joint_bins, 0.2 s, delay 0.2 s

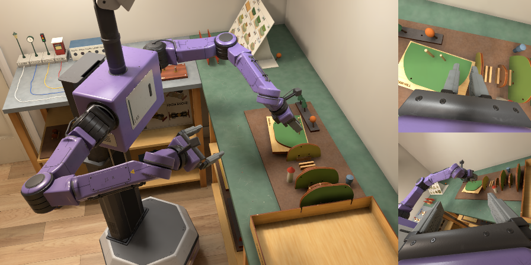R joints 137 85 58 114 138 59 -47, 480 -212 1225, 32 90 -31, 81 -42 -40, 94. L joints 94 33 81 82 29 93 57, 677 211 993, 51 30 -80, 51 -86 0, 24. Torso joints 770. Base. Camera 832 -1015 2053, -32 67 -67, 92 38 -6

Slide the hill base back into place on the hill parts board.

128 128 128 128 128 128 128 255 124 148 132 141 139 106 107 65 128 128 128 128
